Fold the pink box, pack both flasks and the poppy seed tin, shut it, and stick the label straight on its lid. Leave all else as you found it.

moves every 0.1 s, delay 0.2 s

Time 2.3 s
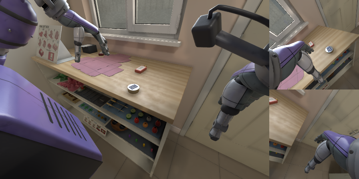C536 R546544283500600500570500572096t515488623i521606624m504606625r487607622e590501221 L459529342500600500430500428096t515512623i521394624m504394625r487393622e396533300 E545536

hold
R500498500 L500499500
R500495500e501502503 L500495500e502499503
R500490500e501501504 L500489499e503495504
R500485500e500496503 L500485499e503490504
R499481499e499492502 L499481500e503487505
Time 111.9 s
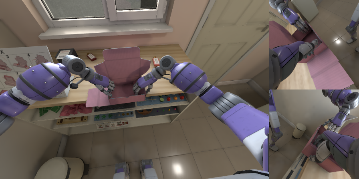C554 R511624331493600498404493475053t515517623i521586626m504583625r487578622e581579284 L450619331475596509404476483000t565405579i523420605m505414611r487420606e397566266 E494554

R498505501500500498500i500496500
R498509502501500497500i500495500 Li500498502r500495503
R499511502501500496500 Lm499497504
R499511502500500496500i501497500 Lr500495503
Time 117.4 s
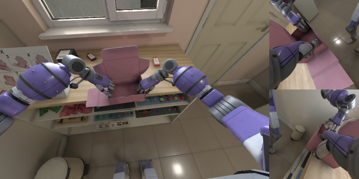C554 R513628331485599496404485475004t515542622i521561625m504561623r488560620e582580282 L450619331474596509404476483000t565405579i523419605m505415611r487422606e397566266 E494554

R498503502t501515494i500488495m500495498 L502483497
Rt502513495i500488496r500499500 L509472496i500501500m500501500r500500499e500486509
R500503499t502512495i500489496 L513466493i499502499m501503498r501504498
Rm501496498 L513469493m501503497r501504497
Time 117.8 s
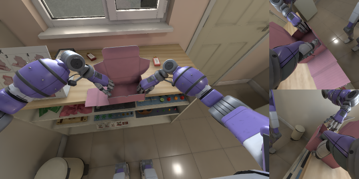C555 R513628331485599496404485475004t515542622i521561625m504560623r488560620e582580281 L451611328471595506405472484000t565405579i524418606m504412614r486417608e397562267 E494554

Rt501512496m501495498 L508484496r500503498
R500502500r500498499 Li500500499m500501499
Rt501511496
L500501500
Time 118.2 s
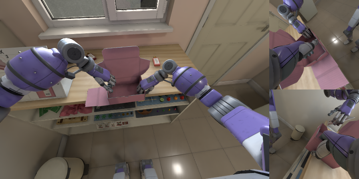C555 R513629331485599496404485475005t515541623i521561625m505560623r488560620e581581281 L454603327470595505406471484000t565405579i523420605m505415611r487421606e397559269 E494554

hold
hold
R500501498 L501502499
R500501497 L501502498
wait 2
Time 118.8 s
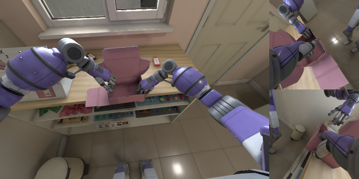C555 R513629331485599496404485475005t515541623i521561625m505560623r488560620e582581281 L454603327470595505406471484000t565405579i523419605m505416611r486421605e397559270 E494554

hold
Rt502511496 Lt501501501i500499501
Lt514517509i500490505m500495501r500499501
Lt517551526i499473508m500484502r500489504
Lt496585535i498459503m500466501r501474506
Lt455601524i498464496m500468499r501456500
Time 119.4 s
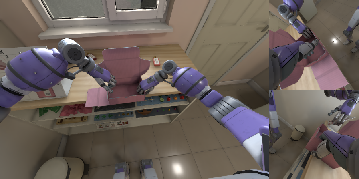C555 R513629331485599496404485475005t515541623i521561625m505560623r488560620e582581281 L454603326470595505406471484000t568408582i523417607m505415611r486421606e397559269 E494554

Lt439582504m499474496r501465496
Lt451545492i500492496m499485495r501480494
Lt476521489i500497499r500490495
Lt493509494
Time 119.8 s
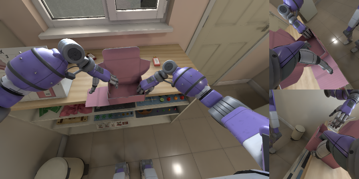C555 R513629331485599496404485475005t515541623i521561625m505560623r488560620e582581281 L454603326470595505406471484096t531523615i521372608m504375611r487376608e397559269 E494554

Lt501505495
Lt496501497
L504500501500499500500t497495504i500505505m500505505r500505504
L511501504500497498500t498489509i500511509m500511509r500511509
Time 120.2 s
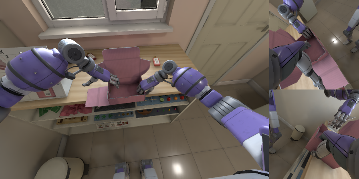C555 R513629331485599496404485475005t515541623i521561625m505560623r488560620e582581281 L454603326470595505406471484096t518537607i521370607m504370608r487369604e397559269 E494554

L517501506500496497500t500489509i500513510m500512510r500512510
L518502507500496497500t500491507i500514510m500513509r500511509
R500500500500500501500r500497499 L519502507500496497500t500494504i500513509m500513508r500512508
L519502506500495497500t500495502i500514507m500513506r500513507
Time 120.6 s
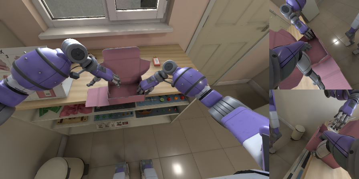C555 R513629331485599496404485475005t515541623i521561625m505560623r488560620e582581281 L460603328472596504406474480096t515526615i521381617m504381618r487380614e401561272 E494554

L519502507500495497500t500496501i500515504m500513503r500513504
L519502507500496497500t500495502i500514502m500512501r500512502
L519501506500496497500t500492504i500511500m500511500r500511500
L519501507500495496500t500492504i500505500m500512500r500512500
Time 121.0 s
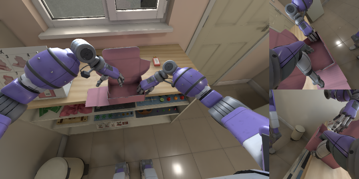C555 R513629331485599496405484475005t515541623i521561625m505560623r488559620e582581281 L468604331476597502406478473096t515519619i521401626m504398625r487396621e406563276 E494554

L519502507500495496500t500491504i500505500m500506500r500505500
L518502507500495497500t500491502m500505500r500506500
L519502507500496497500t500491501i500503500
L519501507500496497500t500491500r500503500
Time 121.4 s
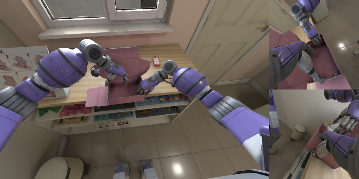C555 R513629331485599496405484475005t515541623i521561625m505560623r488559620e582581281 L476605334482598500407482467085t515510624i521410626m504409625r488408621e411565279 E494554

L519501506500495497500t500492500i500499500
L519501506500495497500t500495501i500504500m500502500
L519502507500496496500t500498500i500501500m500500501
Rm500495498r501497498 L519502507500496496500t500497500m500501500
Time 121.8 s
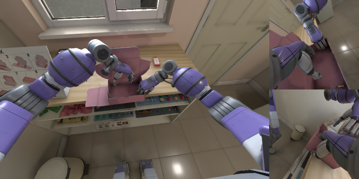C555 R513629331485599496405484475005t515541623i521561625m505560623r488559620e582581281 L485605337486599498409486460072t515498624i521411626m504411625r488411621e417567281 E494554

L519502507500495497500t501489500i500503500m500503500
L519501506500495497500t500498500i500499500m500499500
L519502506500496497500m500499500
L518503506500496497500m500498500
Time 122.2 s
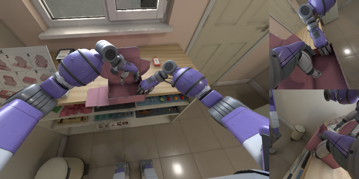C555 R513629331485599496405484475005t515541623i521561625m505560623r488559619e582581281 L493606340491600497412491454063t515491625i521414626m504414625r488411621e423568284 E494554

Rr500498499 L514506506500496498500
L509508503
L504509501501499499500
L500510500
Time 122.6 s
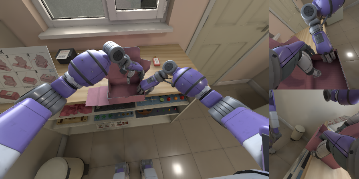C555 R513629331485599496405484475005t515541623i521561625m505560623r488559619e582581281 L500607343495600496414493449067t515494625i521412626m504412625r488411621e427569285 E494554

L499510500
L499509499
R500501500 L498510498
R500501500 L497512497
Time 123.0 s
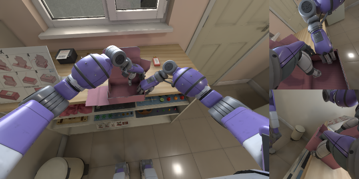C555 R513629331485599496405484475005t515541623i521561625m505560623r488559619e582581281 L501611343496600498414495449067t515494625i521412626m504413625r488411621e428572284 E494554

R500501500 L496515497m500497501
L496517497
R500502500m500494497 L496518496m501496502
Li500502500m501495502
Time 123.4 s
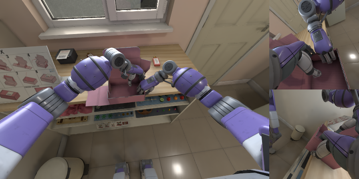C554 R513630331485599496405484475005t515541623i521561625m505560623r488559619e582581281 L501612343498600500414498448067t515494625i521410625m504414624r488411621e426573282 E494554

hold
Li500504501m501495503
Li500506501
L496517498i499508501m501495502
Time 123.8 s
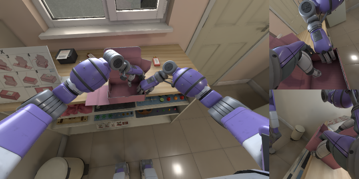C554 R513630331485599496405484475004t515541623i521561624m504559623r488558619e582581281 L501613343500600501414500448070t515494625i521407624m504413625r488411621e426574282 E494554

L496521497i499508501
L496523497i499509501m501493502
hold
Rt502513496m500495498r500499500 Li499510502
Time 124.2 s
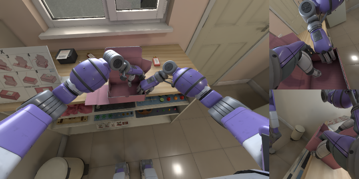C554 R513630331485599497405484475004t515541623i521561624m504559623r488558619e582581281 L501613343501600502414502448069t515495625i521408625m504414625r488411621e426574282 E494554

Li499511502m501492502
Li499512502
L495524497i499513501m501492502
L495526497i499514501
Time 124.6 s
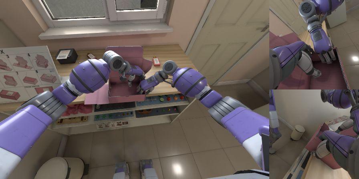C554 R513629331485599497405484475005t515540623i521560624m504559623r488558619e582581281 L501613343502600502414503449070t515495625i521407625m504413625r488411621e425574281 E494554

L494528497i499515501m501491502
Li498516501
Li498516500
Li498517500m501490502
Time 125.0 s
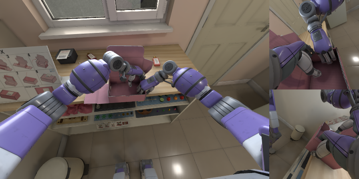C554 R513629331485599497404484475005t515540624i521560624m504559623r488558619e582581282 L501613344503600503414504449069t515495625i522407625m504413625r488411621e425575281 E494554

Li498518500
R500501502 Lm501488502
Li498518500
Li498519500m501487501
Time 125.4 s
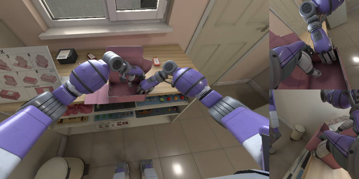C554 R513629331485599497404484475004t515541623i521561624m504559623r488558619e582581282 L501613344503600503414504449068t515495625i522408625m504414625r488411621e425575281 E494554

hold
Li498520500m501486501
Lm501485502
Li498521500
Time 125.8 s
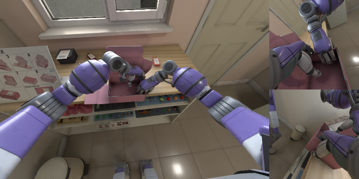C554 R513629331485599496405484475005t515541624i521561624m504559623r488558619e581581282 L501613343503600503414504449069t515495625i521408625m504414625r488411621e425575281 E494554

Li498522500
Rt502511496i499492497m500496498 Li498523500m501484502
Rt501504498i500497499m500499499 L495525497
R500501501t500499500i500501500m500501500r500501500 L495521498493501509500i498524500m501483501
Rt500499500m500501500 L496518498m501482501
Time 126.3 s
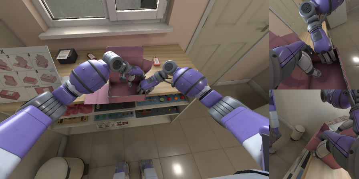C554 R513629331485599496405484475005t515540624i521561624m504559623r488558619e582581282 L501613343503600503414504449068t515495625i521408625m504414625r488411621e425575281 E494554

R500501501t500498500i500502500m500502500r500502500 L497515499i498525499
Rt500498500i500502500m500502500r500503500 L498512499495501507500m501481501
R500500501 L498509499m501480501
Rr500500501 L499506500i498525499m501478500
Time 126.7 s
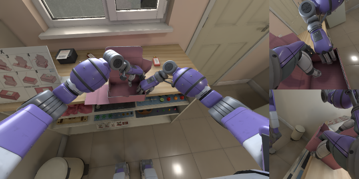C554 R513629331485599496405484475010t515538623i521563625m504562623r488560619e582581281 L501613343500600501414501449067t515495625i521410625m504415626r488411621e426573282 E494554

Rt500496500 L501503500i498524498m501477499
Rt500494500m500500501r500501501 L501501500i498524498m501476499
R500500500500500499500t500494501i500499501m500500502 L501498501498502503500m501475498
R497498499501502496500i500498500 L501498501m502474498
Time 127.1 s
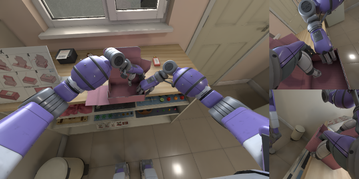C555 R513629331485599496405484475013t515535623i521564625m504563623r488561620e582581281 L501612343497600498414497450066t515495625i521411626m504416626r488411621e428572283 E494554

R495497497501504492500i500497500 Li498525497m502474497
R495498497501504493500 Li499509499m501483497
L500502499500500500500i501484502m499505500
Ri500501500 Li502479502m499515502
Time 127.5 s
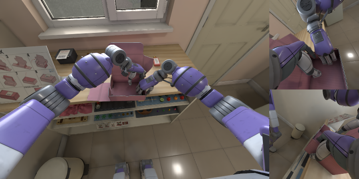C555 R512627330492600498403492478018t514530625i521563625m504563625r488563621e582580281 L501611343495600497413494451067t515495625i519434623m505392624r488411621e428571284 E494554

Ri500501500 Li502484501m499517502
Li501492500m500512501
Rr499501501
Rm500501500
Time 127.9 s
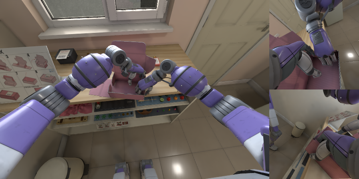C555 R512627330493600499403493479018t515530625i521563625m504563625r488563621e582580281 L501611343495600497413495451070t515495625i521413626m504407626r488411621e428571284 E494554

hold
hold
Rt500506500i500495500m500495500r500495500 L500500500
L500499500
Rt500503500i500495500m500495500r500494500 L500498500
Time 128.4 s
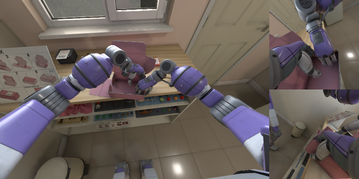C555 R512627330493600499403493479017t515531625i521562625m504563625r487563622e582580281 L501611343495600497413495451069t515495625i521411626m504411626r488411621e428571284 E494554

Rt500499500i500499500m500495500r500494500 L500497499
Rm500495500r500495500 L500497500
Rm500495500r500494500 L500498500
Rt500502500i500498500 L500499500
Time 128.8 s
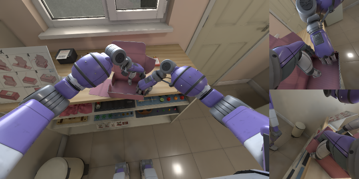C555 R512627330493600499403493479010t515532625i521560626m504555625r487555622e582580281 L501609343495600497413495451069t515495625i521411626m504411626r488411621e428571284 E494554

R501500499t502515495i500492497m500497498
R501499499t503525491i499486495m501495497
R500498500t503528488i499485494m501494496
Rt503527488i499483493m501493496
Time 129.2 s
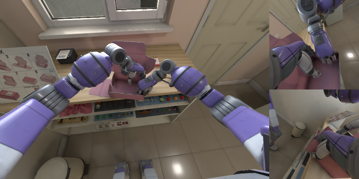C555 R512627330493600499403493479005t515536624i521558625m504553625r487551622e583580281 L501609343495600497413495451069t515495625i521411626m504411626r488411621e428570284 E494554

R500498500t503529486i499481492m500491495
R500499500t503532484i498479490m500490494
Rt503532483m500489494
Rt503534483i495478490m501488494r501494497
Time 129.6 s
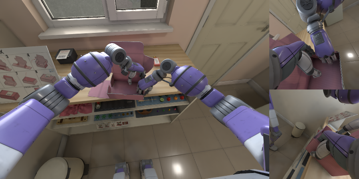C555 R512626330493600499402493479004t516537624i524558625m504554625r487551622e583580281 L501609343495600497413495451069t515495625i521411626m504411626r488411621e428570284 E494554

Rt504536482i491485493r502489495
hold
Rt506536482i497482492
Rt505534482i502479490r501497499 L500500500
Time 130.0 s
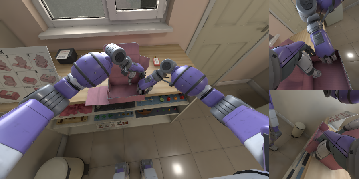C555 R512627330493600499403493479003t515537624i520556625m504554625r487551622e583580281 L501609343495600497413495451069t515495625i521411626m504411626r488411621e428570284 E494554

R500499500t503533482i503476489r500503501 L500499500
Rt501533483m501491495r500502501
hold
Rt500533483i497477489m500489494r501495498
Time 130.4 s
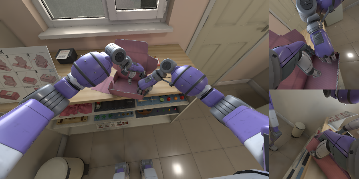C555 R512626330493600499403493479003t518538624i522558626m505553625r488549621e583580281 L501609343495600497413495451069t515495625i521411626m504411626r488411621e428570285 E494554

hold
Rt498526488i497482492m500493496r501496498 L501500501500503500500
Rt497521491i498485494r500497498 L504501503500507500500
Rt497517493i499487495m501494497 L506501504500511500500
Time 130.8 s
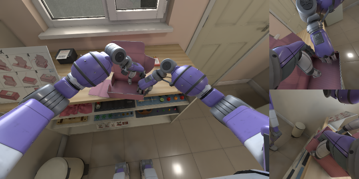C555 R512626330493600499403493479003t517538624i521558626m503553625r488548621e583580281 L501609343495600497412495452069t515495625i521411626m504411626r488411621e428570285 E494554

Rt496514495i500489496m500495498r500498499 L506501504500512500500
Rt496513495i499490496m500496498 L505503503500511500500
Rt495512496i499491497 L505507503500509500500
Rt496511496i500492497m500497498 L502509502500506500500
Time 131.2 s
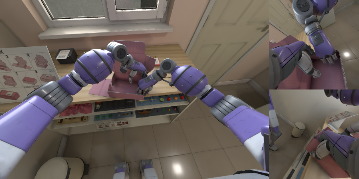C555 R512626330493600499403493479004t516536624i521558626m504553625r487548621e583580281 L504609345495600498406495467069t515495625i521411626m504411626r488411621e432568287 E494554

R500501500t496511497m500497499r501499499 L500509500m500501500
Rt495510497m500498499 L498511498m499499500
L496513498
R500500501i499493498 L496514498i500501499
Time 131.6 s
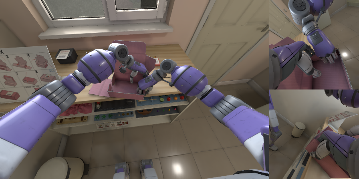C555 R512627330493600498402493479005t516535625i521558625m504553625r488548620e583580281 L505611346496600499404496473067t515495625i521411626m504414625r488411621e434569288 E494554

R500500501 L495517498m500496501
L495518498
Rt496510497 Li499503501m500495501
Lm500494501
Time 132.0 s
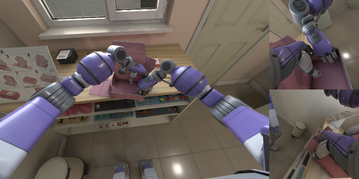C554 R512628330493600499402493479005t515535625i520558626m504553625r488548620e582580282 L504613346499600500404499473068t515495625i522409624m504414624r488411621e433570287 E494554

Li499505501
hold
Rt497515495i500491497m501497499 L497510500i498507502m500495502
Rt497518493i500489496m501496498 L499501500i498508502
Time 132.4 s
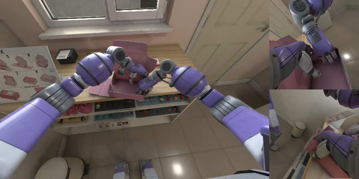C554 R512627330493600499402493479006t515535625i520557626m504553625r488548620e582580282 L504613345500600500404500473070t515495625i522408624m504412624r488411621e432571286 E494554

Rt497518493r500498499 L502491500498500505500i498509501
L505482501499501504500i499509500m501494501
R501499500500498500500i500488495 L501481498500499502500i500504500
R502501499500495500500 L491489493500496500500i501497500m500502499
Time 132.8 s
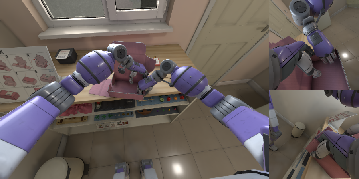C555 R512627330493600499402493479005t515536624i521557626m504553625r488548620e583580281 L505609345496600499404496473068t515495625i520416626m504408626r488411621e433568288 E494554

R503501500500493500500 L482498490500494500500i501495500m500504499
R503500500500492500500 L479500490500493499500e475503489
R503501499500492500500i499490496r501496498 L481499490500494499500
R504501499500492500500 L481499489500494499500
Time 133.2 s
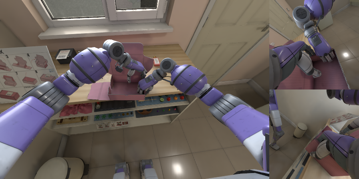C555 R513627330493600498405493470005t515536624i522557625m504553625r488549620e582579283 L499606342497600499406497466068t515495625i521412626m504411626r488411621e426569285 E494554

R504500500500493500500 L482499489500493499500
R503500500499493500500 L482499490500493499500
R503501500499493500500 L482500490500494498500
R504501500500492500500 L481499490500494498500
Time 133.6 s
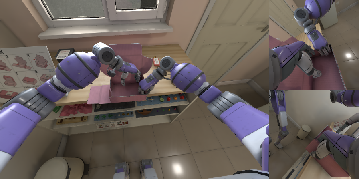C555 R515627330493600497409493460005t515536624i521557625m504553625r488548620e580578285 L491605337498600499410498457068t515495625i521412626m504411626r488411621e416570279 E494554

R503500500500494500500 L486500492500495499500
L494500496
hold
L500500500
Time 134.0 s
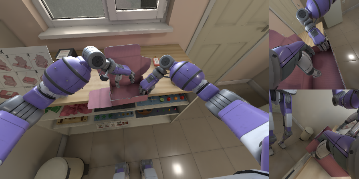C555 R516627330493600497412492453005t515536624i521557625m504553625r488548620e579577286 L485605334500600500413500450068t515495625i521412626m504411626r488411621e410571274 E494554

hold
Rt498509497i500494498m500498499r500498499 L495500497t500507500i500493500m500494500r500493500
R499500500500501499500t500501500i500500501m500499500r500499500 L488501490501500499500t500512500i500487500m500488500r500488500
Rt500499500i500501500m500501500r500501500 L483502485t500516498i500485498m500484499r500484500
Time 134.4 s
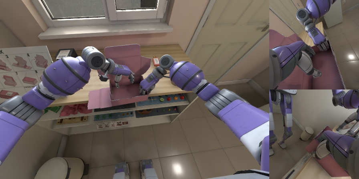C555 R516627330493600496412492453005t515536624i521557625m504553625r488548620e579577286 L484605333500600500413500451071t515496625i521410626m504410626r488410622e410571273 E494554

R499499501501502500500t500499500i500502500m500502500r500502500 L482502484501501498500t500517495i500485495m500483497r500483497
R500499501501502500500t499499499i500502499m500503499r500503500 L482501484501501498500t500517493i500485492m500484494r500486495
R500500501500502499500t499498500i500503500m500503500r500503500 L482501484501500498500t500517491i500482490m500486492r500487492
R500500501500502499500t499492500i500508500m500511500r500511500 L482502484500500498500t499517489i500479485m500484488r500482487
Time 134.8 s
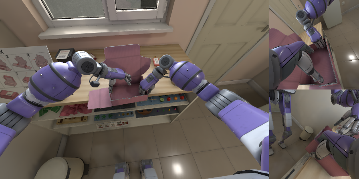C555 R516627330494600497411494455009t516533625i521560626m504555625r488551621e579577286 L477605326503600502413503451096t515517621i521393624m504389623r487389619e401571265 E494554

Rt500488500i500512500m500514500r500516501 L481502484500500498500t499513490i500483487m500489491
R500500500500502500500t500484500i500516500m500514500r500519501 L482501485t500508492i500489490m500490492r500489491
R500500501500502500500t500483500i500517500m500516501r500519501 L481501484501501498500t501504495i500495494
R500499501500502499500t500483500i500518500m500518501r500520500 L482501484501501498500r500498498
